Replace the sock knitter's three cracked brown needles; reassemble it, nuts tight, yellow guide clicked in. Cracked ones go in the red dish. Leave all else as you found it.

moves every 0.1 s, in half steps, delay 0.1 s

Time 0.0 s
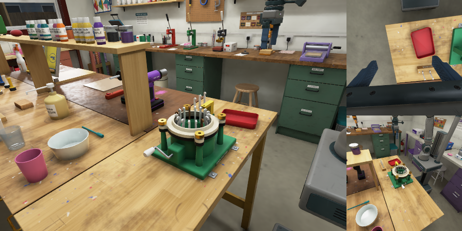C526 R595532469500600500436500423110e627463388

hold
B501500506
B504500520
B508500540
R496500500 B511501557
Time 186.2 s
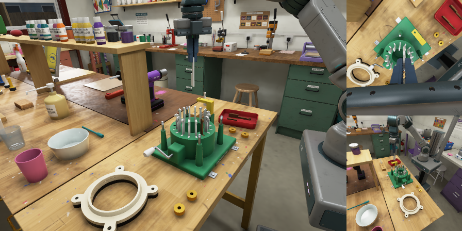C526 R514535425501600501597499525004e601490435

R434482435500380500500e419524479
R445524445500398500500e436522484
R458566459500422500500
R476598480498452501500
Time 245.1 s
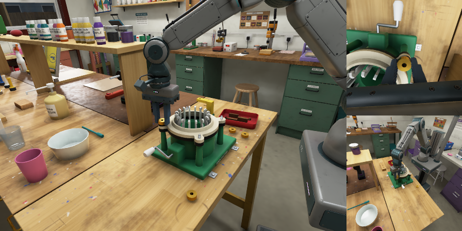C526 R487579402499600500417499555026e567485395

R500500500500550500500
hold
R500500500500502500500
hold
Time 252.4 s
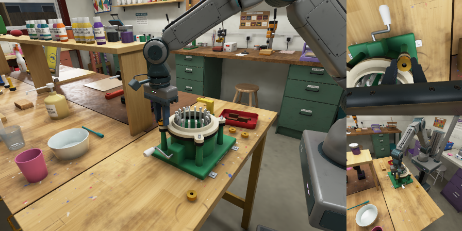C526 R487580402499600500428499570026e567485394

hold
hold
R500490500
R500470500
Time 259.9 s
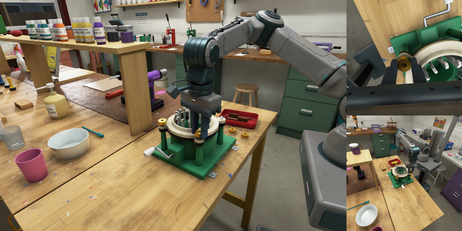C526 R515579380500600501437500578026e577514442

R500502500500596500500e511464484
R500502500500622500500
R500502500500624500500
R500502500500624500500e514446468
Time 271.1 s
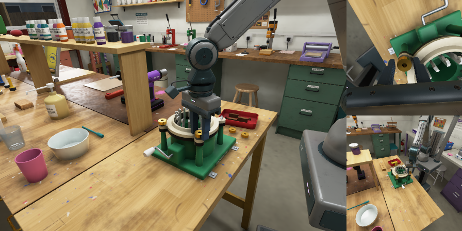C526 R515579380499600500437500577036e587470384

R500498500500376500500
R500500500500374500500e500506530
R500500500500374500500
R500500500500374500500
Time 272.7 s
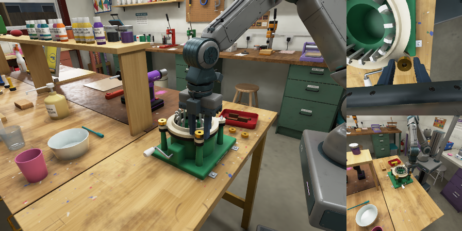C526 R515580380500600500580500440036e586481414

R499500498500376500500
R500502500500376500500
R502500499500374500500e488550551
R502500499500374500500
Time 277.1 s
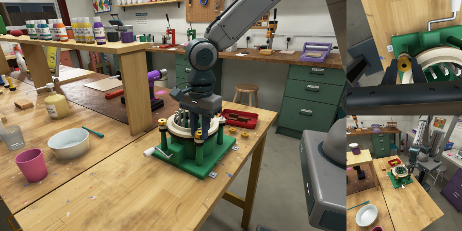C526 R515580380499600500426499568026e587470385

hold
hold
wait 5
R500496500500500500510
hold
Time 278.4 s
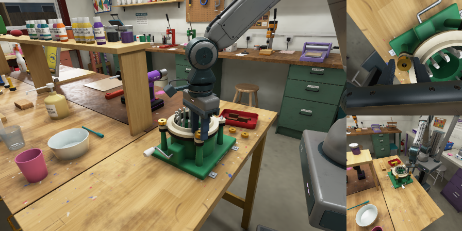C526 R515579380499600500454499589036e587470384

R501500502500390500500
R501500502500376500500
R500500500500374500500
R500500500500374500500e500506530
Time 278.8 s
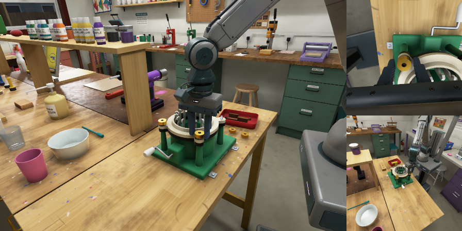C526 R515579380500600500410500544036e587471387

R500500500500376500500
R501500502500376500500
R500500500500374500500
R502500499499374498500e499512538
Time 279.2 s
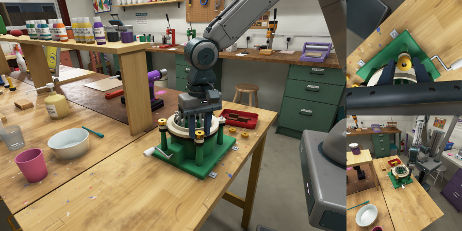C526 R515579380500600501409500459036e587472393

R502500499499374498500
R500500500500376500500
R500500500500374500500e498516545
R500500500500374500500
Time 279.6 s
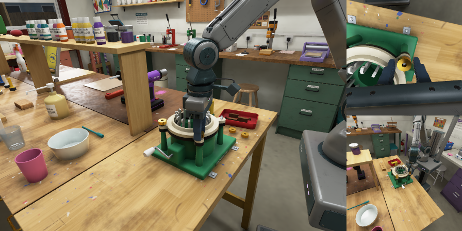C526 R515580380500600501473501404036e587474400

R498500501500374500500
R500500500500376500500e495526553
R502500499499376498500
R501502502499376498500
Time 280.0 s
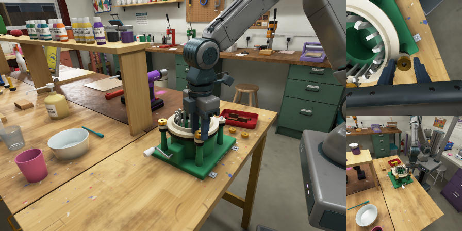C526 R515580380500600501557501418036e586478410

R498502501500374500500
R499500498500374500500e490542557
R500500500500374500500
R501500502500376500500
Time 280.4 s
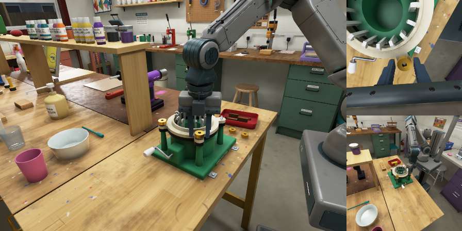C526 R515580380500600501600500491036e584486421

R502500499500376500500e488552551
R501500497500374500500
R498502501500374500500
R500500500500376500500
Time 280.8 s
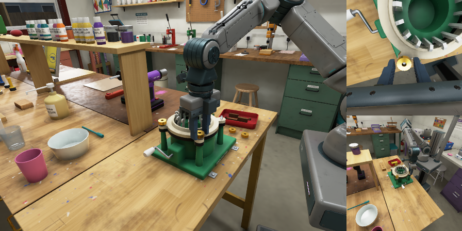C526 R516580380500600501571499571036e582496432

R500500500500376500500e486558537
R500500500499374498500
R500502500499390498500
R500500500500422500500
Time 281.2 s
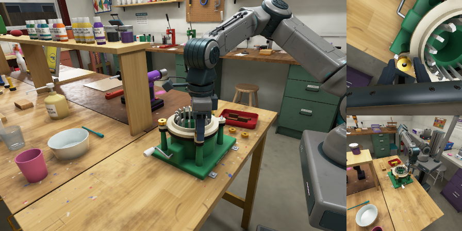C526 R515580380500600501491499600036e579507439

R502500499500454500464
R500500500
hold
R500500500500500500500
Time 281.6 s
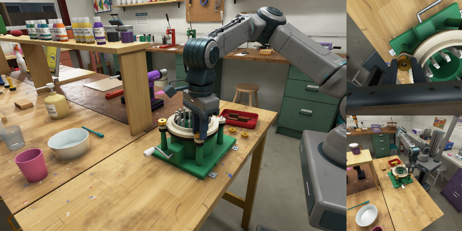C526 R515580380500600501454499589026e578511441

R500500500500526500500e502494499
R500500500500574500500
R500500500500612500500
R500500500500624500500e515448469
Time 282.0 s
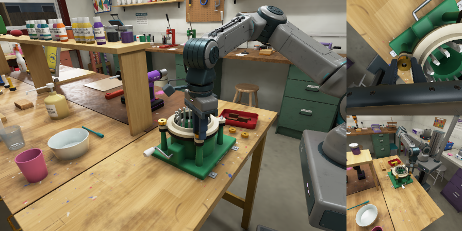C526 R515580380500600501474499597026e579509440

R500500500500626500500
R500500500500626500500e514448463
R500500500500626500500
R500500500500626500500e513448455
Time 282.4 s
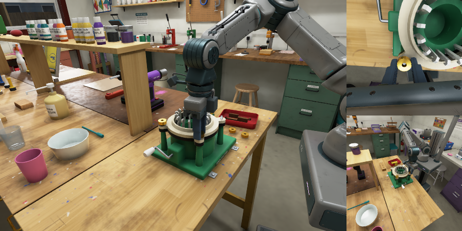C526 R515580380500600500557500582026e582498433

R500500500500626500500
R500500500502626499500e511452449
R500500500502626499500
R500500500502626499500
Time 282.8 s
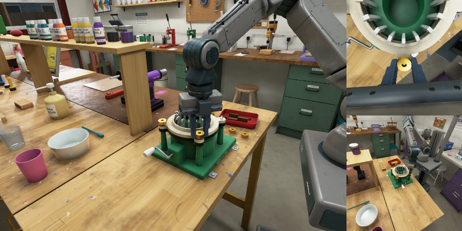C526 R515580380500600500600500508026e584488424

R500500500502626499500e508462444
R500500500502626499500
R500500500500626500500
R500500500500628500500
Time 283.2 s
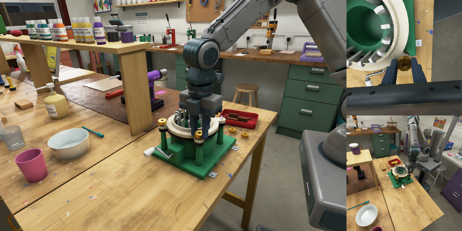C526 R515580380500600501570501428026e586480413

R500500500500626500500e503478451
R500500500500626500500
R500500500500626500500
R500500500500626500500e500486461
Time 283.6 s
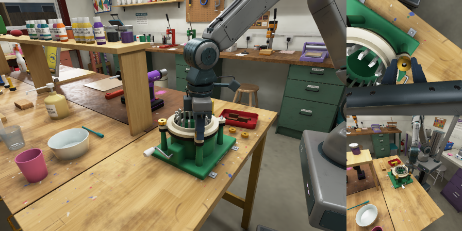C526 R515580380500600500489500401026e587475402

R500500500500626500500
R500500500500626500500
R500500500500626500500
R500500500500626500500e499494472
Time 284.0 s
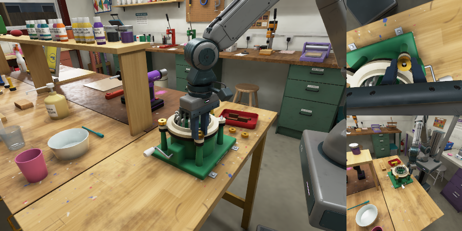C526 R515580380500600501416500445026e587472394

R500500500500626500500
R500500500500626500500
R500500500500626500500
R500500500500626500500
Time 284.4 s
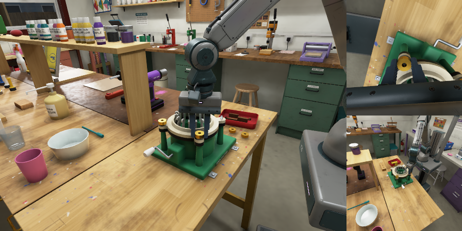C526 R515580380500600500404499529026e587471388

R500500500500614500500e499498483
R500500500500588500500
R500500500500558500500
R500500500500530500500
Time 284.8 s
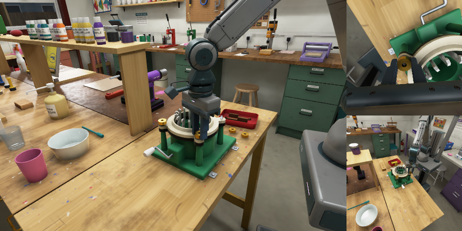C526 R515580380500600500451500587026e587470384

hold
hold
hold
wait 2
R502502499
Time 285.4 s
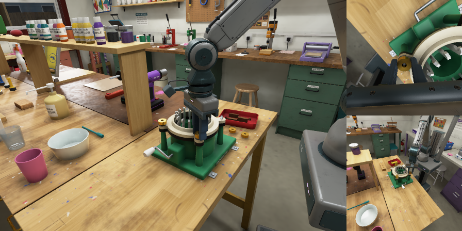C526 R515580380500600500461499592026e587470383

hold
hold
R502502499500504500512
hold
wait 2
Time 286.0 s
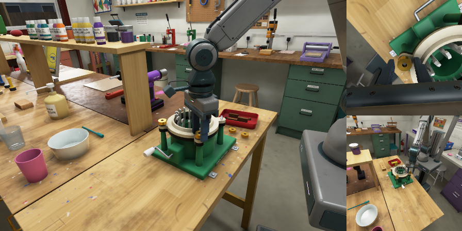C526 R515580380500600500462500592038e587470383

R499488503
R499468503
R505444507500490500500
R516424512500472500500
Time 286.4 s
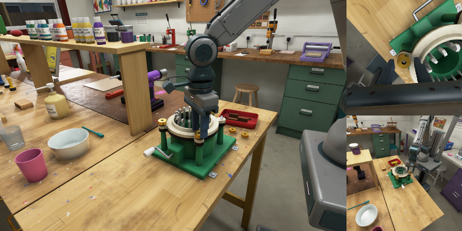C526 R515577380499600500463500593038e588469383

R534428529500442500500
R554460548500410500500
R566494561499388498500
R569508564499382498500
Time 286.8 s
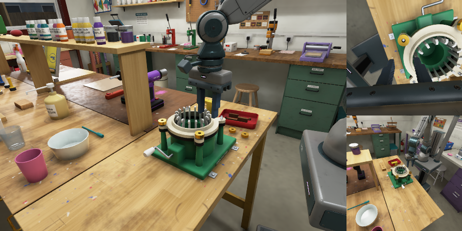C526 R524565387499600500425499566038e599465381

R568510562500382500500
R568510560500382500500
R567512558500384500503
R566512561500386500500
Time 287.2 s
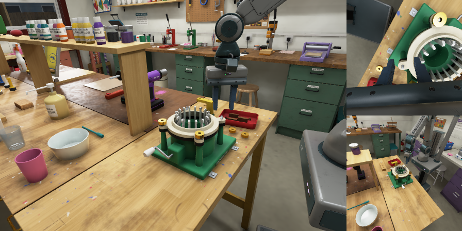C526 R537567399499600500401499490038e609463380

R566510561502386499500
R565510559502384499500
R565512559501384497500
R568520560499384498500
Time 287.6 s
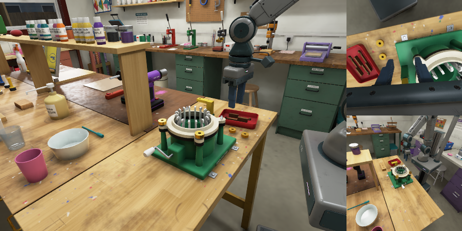C526 R551570411499600500438500422041e615462378

R568532560500384500500
R558556553500398500500
R546584541502418499500
R529604527502446499500
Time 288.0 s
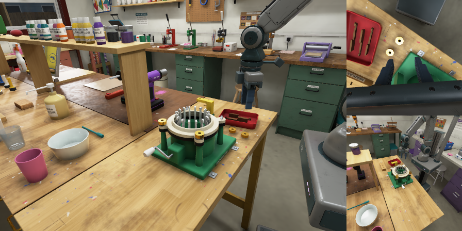C526 R563578422499600500507500400041e616462380

R515610515500470500500
R507594506500488500500
R501572502
R499542498
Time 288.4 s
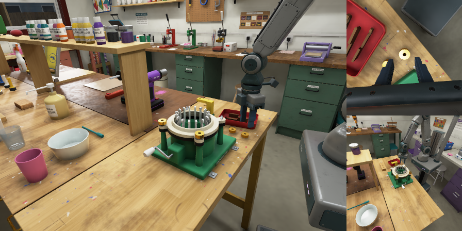C526 R566597426500600500526500403041e606466395

hold
R500502500
hold
hold
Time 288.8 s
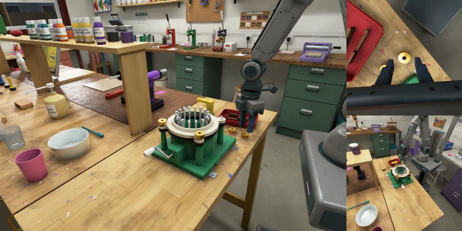C526 R566602425500600500526500403041e602468399

R500516500
R500534500e481516530
R500544500
R500538500
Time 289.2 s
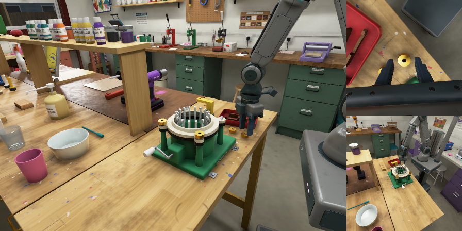C526 R566607425500600500526500403041e600470401

R500522500
R499508498
hold
R502500499500500500460
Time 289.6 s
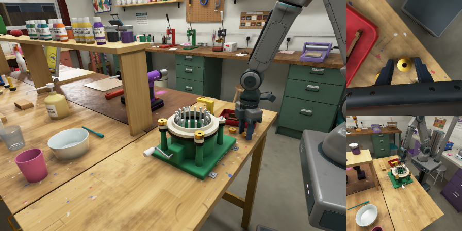C526 R566611425500600500526500403041e597472405

hold
hold
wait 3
R500482500
R498458501500498500500
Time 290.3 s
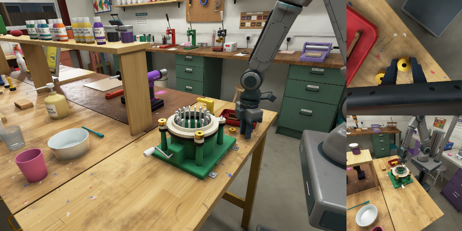C526 R566610425500600500526500403026e597472405

R495424498500490500500
R491400495500476500500
R479392487500446500500
R467400480500416500500
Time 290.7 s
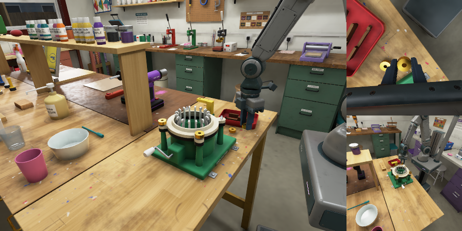C526 R565597425500600501533501406026e606466396

R456428475500394500500
R453452473500386500500
R453468473500382500500
R451470473500382500500
